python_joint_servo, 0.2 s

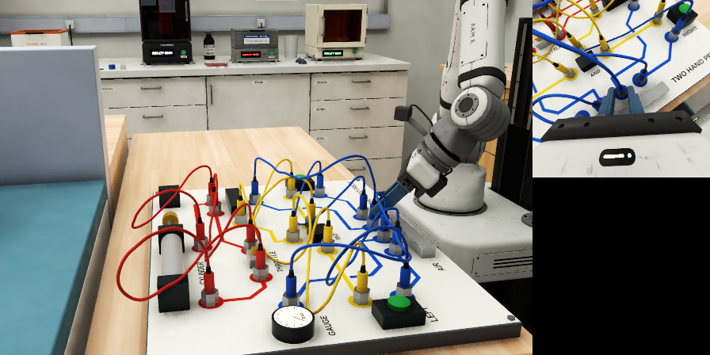R joints -64 10 132 -51 55 131, 344 257 62, 55 -32 -77, -51 -86 0, 22. Torso joints 393. Base. Camera 701 1074 402, -18 -93 -31, -98 19 0
arm.servo_j([-1.115, 0.173, 2.298, -0.892, 0.959, 2.286])
arm.gripper.move(0.022)
torso.move(0.393)
base.move(0.000, 0.000, 0.000)

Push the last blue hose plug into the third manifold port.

arm.servo_j([-1.153, 0.141, 2.279, -0.848, 1.010, 2.259])
